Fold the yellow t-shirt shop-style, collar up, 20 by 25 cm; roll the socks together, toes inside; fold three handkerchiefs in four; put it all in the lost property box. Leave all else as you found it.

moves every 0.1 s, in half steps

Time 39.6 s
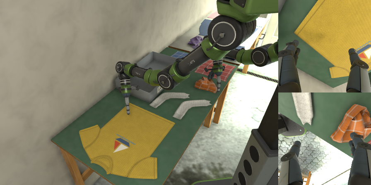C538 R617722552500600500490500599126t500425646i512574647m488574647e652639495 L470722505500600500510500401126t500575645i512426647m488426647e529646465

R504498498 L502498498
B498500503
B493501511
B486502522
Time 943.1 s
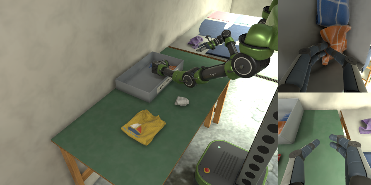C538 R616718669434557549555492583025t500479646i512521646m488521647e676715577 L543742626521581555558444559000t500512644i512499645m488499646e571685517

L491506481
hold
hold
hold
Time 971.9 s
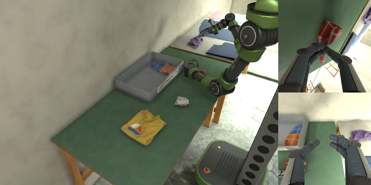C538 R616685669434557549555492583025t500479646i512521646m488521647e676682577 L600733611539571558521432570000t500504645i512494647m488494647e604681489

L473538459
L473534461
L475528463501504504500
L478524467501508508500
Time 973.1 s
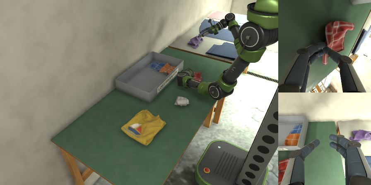C538 R616685669434557549555492583025t500479646i512521646m488521647e676682577 L590744597537574556537433564000t500504645i512494647m488494647e601682484

hold
L500498498
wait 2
L502496500t500487493i500510495m500510495
Lt500500497i500500497m500500497
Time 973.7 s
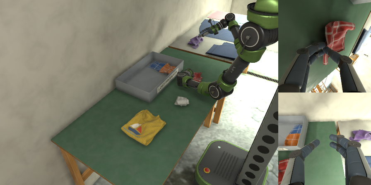C538 R616685669434557549555492583025t500479646i512521646m488521647e676682577 L589744597538574555537433564000t500504645i512494647m488494647e601682484

L504492501t500514499i500488499m500488499
L504492503t500519500i500485500m500484500
L504492503t500519501i500484501m500484501
L504494503t500510501i500491501m500491501
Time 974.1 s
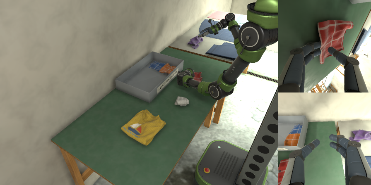C538 R616685669434557549555492583025t500479646i512521646m488521647e676682577 L590743598538574555537433564022t500520645i512481646m488481646e601682485

L502492504i500497500
L502492504
L502492504
L502494502t500499500
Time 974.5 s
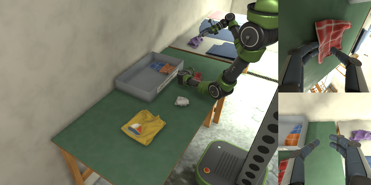C538 R616685669434557549555492583025t500479646i512521646m488521647e676682577 L590742599538574555537433564029t500524645i512478646m488478647e601682485

L500496498495502507500
L499498494487504512500
L497498492482506516500
L497498490480508517500
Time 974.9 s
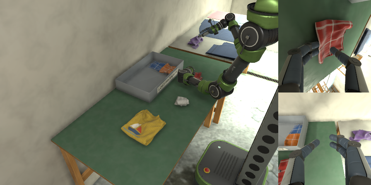C538 R616685669434557549555492583025t500479646i512521646m488521647e676682577 L590742599535579551542439567028t500523645i512478646m488478647e601682485

L497498490478508517500
L497500490478508517500
L497500490478506519500
L497500490480506519500
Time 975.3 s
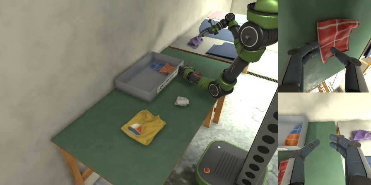C538 R616685669434557549556492583025t500479646i512521646m488521647e676682577 L590743597529587539550451572028t500523645i512478646m488478647e601682487

L497498492486504514500
hold
hold
L500498498
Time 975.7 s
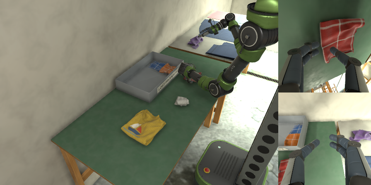C538 R616685669434557549556492583025t500479646i512521646m488521647e676682577 L589743596524591533554459574028t500523645i512478646m488478647e602681488

hold
hold
L502498502491496505500
L503500506483492510500
L505500509476488515500
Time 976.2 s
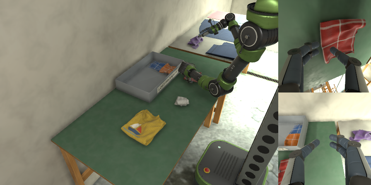C538 R616685669434557549555492583025t500479646i512521646m488521647e676682577 L589743597521593530554463576028t500523645i512478646m488478647e602681489

L505500509474486517500
L505500509472486518500
L503502508474486517500
L503504506476486515500
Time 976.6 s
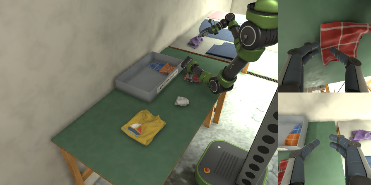C538 R616685670434557549556492583025t500479646i512521646m488521647e676682577 L589743598510598517550480584028t500523645i512478646m488478647e603680493

L504506503481488512500
L504506503483490510500
L504510501485492508500
L502512502485492508500
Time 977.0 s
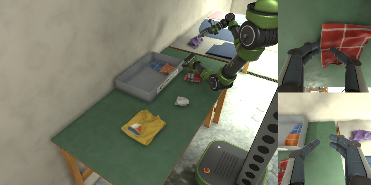C538 R616685669434557549556492583025t500479646i512521646m488521647e676682577 L590745599503600507546493589028t500523645i512478646m488478647e604678497

L502512502487492506500
L502510500491494505500
hold
hold
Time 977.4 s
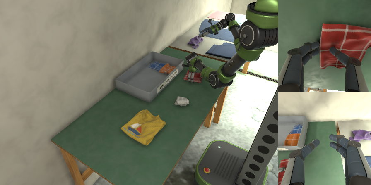C538 R616685669434557549556492583025t500479646i512521646m488521647e676682577 L590746600500600501543499590027t500522645i512478646m488478647e604677500

Lt500502501
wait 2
Lt500497501i500505500m500505500
hold
Lt500496500m500505500
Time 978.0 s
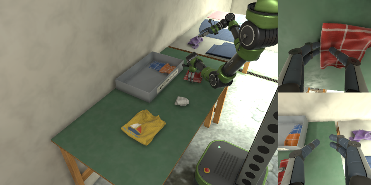C538 R616685669434557549555492583025t500479646i512521646m488521647e676682577 L590746600500600501543499590024t500521645i512480646m488479647e604677500

Lt500495500i500505500m500505500
Lt500495500i500505500m500505500
Li500505500m500505500
Lt500496500i500505500m500505500
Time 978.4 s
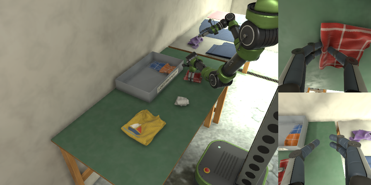C538 R616685669434557549556492583025t500479646i512521646m488521647e676682577 L590746600500600501543499590013t500516645i512486647m488486647e604677500

Lt500496500i500505500m500505500
Lt500496500i500505500m500505500
Lt500496501i500505500m500506500
Lt500501501i500506500m500506500
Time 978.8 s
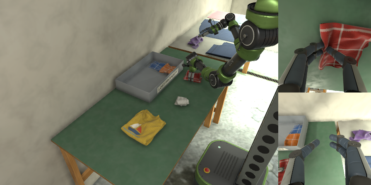C538 R616685669434557549555492583025t500479646i512521646m488521647e676682577 L590746600500600501543499590006t500513645i512490647m488490647e604677500

Lt500502500i500506499m500507499
Li500506500m500508499
Li500507500m500508499
Lt500499500i500502499m500503498
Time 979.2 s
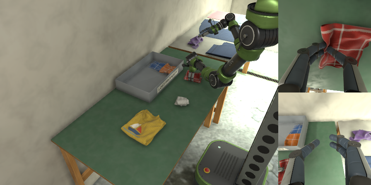C538 R616685669434557549555492583025t500479646i512521646m488521647e676682577 L590746600500600501543499590004t500515645i512495647m488493648e604677500

Lt500493498i500504497m500506497
Lt500488495i500507495m500509495
Lt500486494i500510495m500510495
Lt500489496
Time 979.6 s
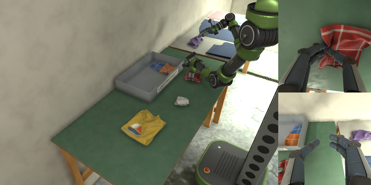C538 R616685670434557549556492583025t500479646i512521646m488521647e676682577 L590746600500600501543500590000t500510644i512498645m488497646e604677501

hold
hold
hold
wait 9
L501496494508502497500
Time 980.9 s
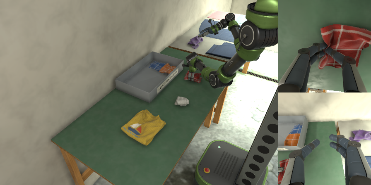C538 R616685669434557549555492583025t500479646i512521646m488521647e676682577 L590746600500600501543499590000t500510644i512498646m488497646e604676501

L501486492517504492500
L499476492523504489500
L499464494527504488500
L499456494527504488500
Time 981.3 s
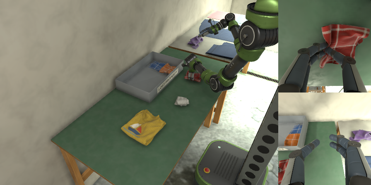C538 R616685670434557549555492583025t500479646i512521646m488521647e676682577 L590743599505599511544488589000t500510644i512498646m488497646e604679495

L499452494529506490500
L498444496529506490500
L498438496531508490500
L498426500531510492500
